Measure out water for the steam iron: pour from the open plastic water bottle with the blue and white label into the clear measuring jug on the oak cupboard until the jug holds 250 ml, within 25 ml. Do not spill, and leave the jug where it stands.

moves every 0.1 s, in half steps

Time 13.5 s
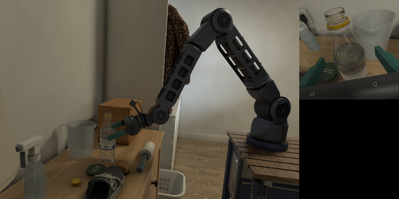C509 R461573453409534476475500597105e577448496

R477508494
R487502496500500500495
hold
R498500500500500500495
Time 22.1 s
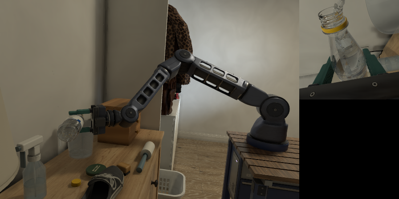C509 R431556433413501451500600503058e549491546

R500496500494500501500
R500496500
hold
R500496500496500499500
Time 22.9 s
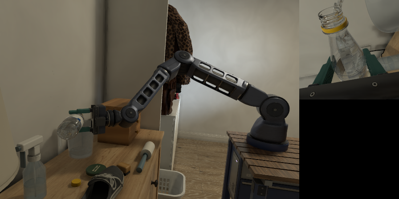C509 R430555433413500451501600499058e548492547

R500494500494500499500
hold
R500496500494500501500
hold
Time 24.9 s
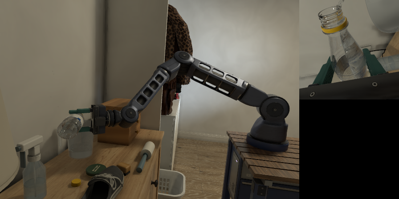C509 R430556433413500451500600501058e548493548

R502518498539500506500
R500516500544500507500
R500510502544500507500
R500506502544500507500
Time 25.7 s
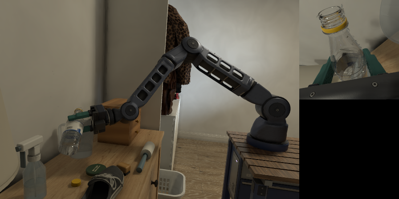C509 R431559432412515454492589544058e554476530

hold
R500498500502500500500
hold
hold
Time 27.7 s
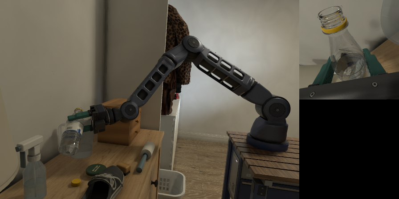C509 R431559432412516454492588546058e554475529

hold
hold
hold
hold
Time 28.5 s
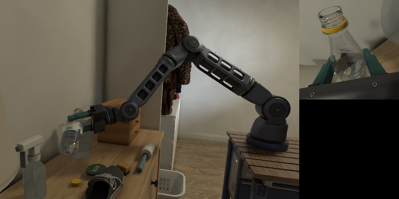C509 R431559432412516454492588546058e554475529

R501504496504502499500
R503508493512502500500
R506512487523502502500
R510512486531500505500
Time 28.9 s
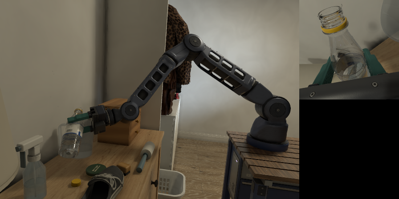C509 R431561431412519456492584553058e555473525

R518506487538500508500
R527498494544500507500
R537490504546498507500
R545484513548498507500
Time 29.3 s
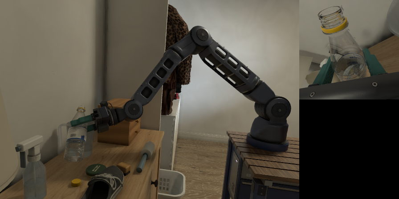C509 R436561430411525461488569572058e560465514

R548480523546498509500
R553480528546496509500
R555480538546496509500
R556482544548496509500
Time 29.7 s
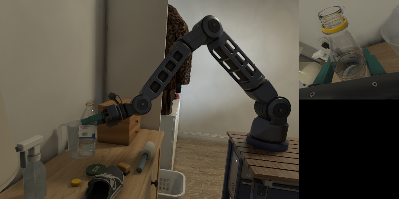C509 R444558435411530466483547587058e569454505

R556484548548496509505
R555488550546496511500
R553494552546494511500
R549502553546494511500
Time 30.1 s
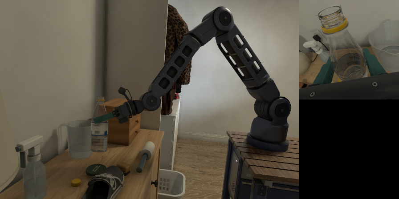C509 R453556443410533472478521595058e579445500

R543520552542494510500
R534542549536496509500
R522562539525496506500
R510574527
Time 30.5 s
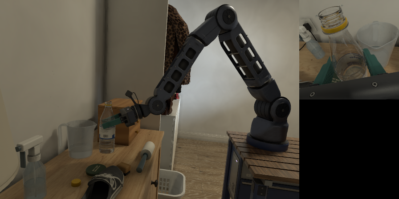C509 R458563451409534476475502597058e582443496

R502568514
R501558506
R500540502
R500530500
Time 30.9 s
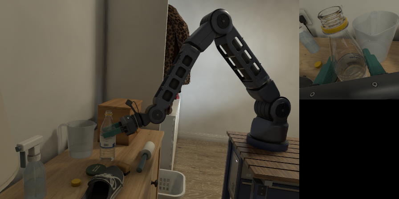C509 R458572452409535477475500597058e576448495

R500516500
hold
hold
hold
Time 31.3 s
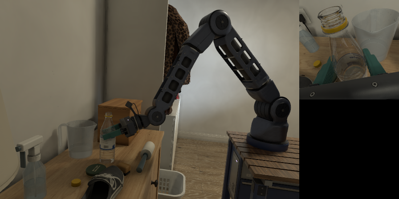C509 R458574452409534477475500597058e575449495

R500502500500500500526
hold
hold
hold
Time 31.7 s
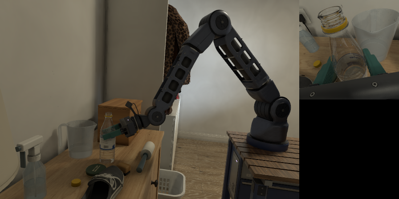C509 R458574452409534477475500597067e575449495

hold
hold
R506498501
R517496505
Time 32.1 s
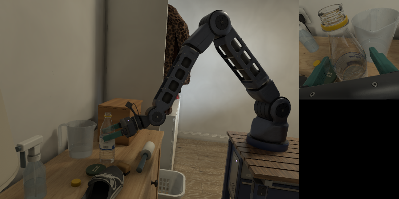C509 R458574452409534477475500597084e575450495

R536488510
R557478515
R576466518500500500514
R589456522
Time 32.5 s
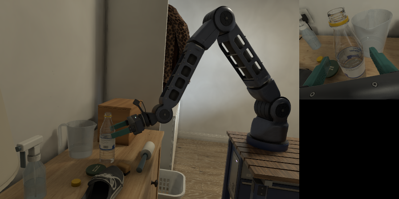C509 R467570454409534476475500597084e580445496

R593448526500500500526
R595442525
R587436523
R572432519
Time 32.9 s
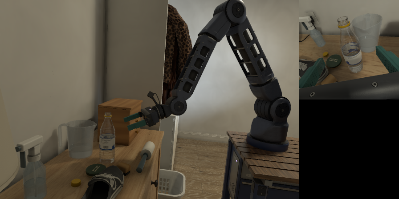C509 R482561458409534476475500597110e592435499

R553436514
R534444509
R521462505
hold
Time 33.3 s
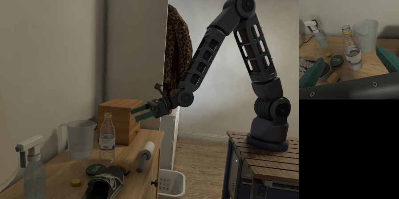C509 R488553459409534476475500597110e603427501

R504490501
hold
hold
hold
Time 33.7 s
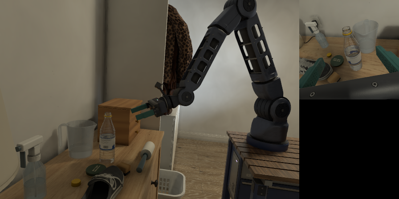C509 R488552460409534476475500597110e604427501

hold
hold
hold
hold
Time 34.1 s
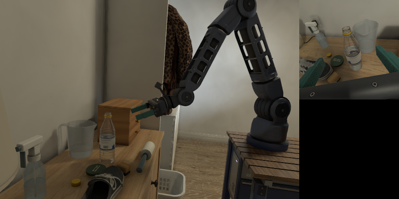C509 R488552460409534476475500597110e604427501

hold
hold
hold
hold
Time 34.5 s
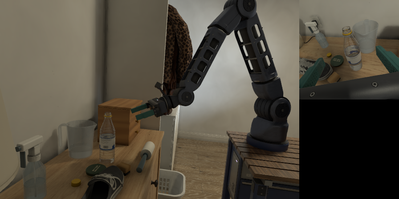C509 R488552460409534476475500597110e604427501

hold
hold
hold
hold
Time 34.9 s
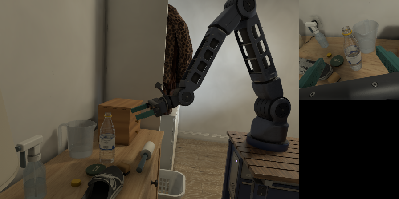C509 R488552460409534476475500597110e604427501

done
